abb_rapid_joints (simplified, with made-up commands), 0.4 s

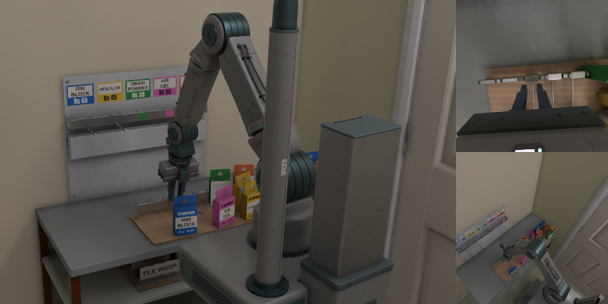R joints -1 35 1 120 -8 14 15, 537 12 73, 20 -2 -98, -9 -100 0, 20. Torso joints 532. Base. Camera -882 835 818, 76 -54 -34, -57 -82 3
MoveAbsJ [-1.3,35.1,1.0,119.8,-8.4,13.5,15.0], v10, fine, tool0;
g_MoveTo 19.8;
Set_torso [532.4];
Set_base [0.0,0.0,0.0];

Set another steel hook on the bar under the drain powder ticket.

MoveAbsJ [-2.1,39.2,0.0,119.5,-8.5,9.7,15.4], v80, fine, tool0;
